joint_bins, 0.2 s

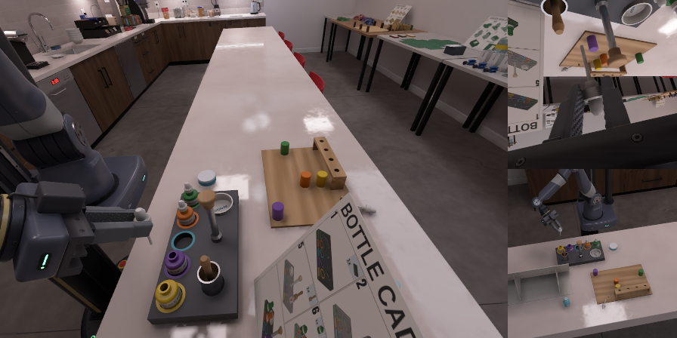R joints 66 27 89 47 84 58, 362 -281 253, 57 49 -66, -66 75 -2, 21. Torso joints 565. Base. Camera 527 -490 508, 2 77 -63, 100 -6 -4

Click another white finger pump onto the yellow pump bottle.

140 151 127 133 133 107 3 128 128 128 128
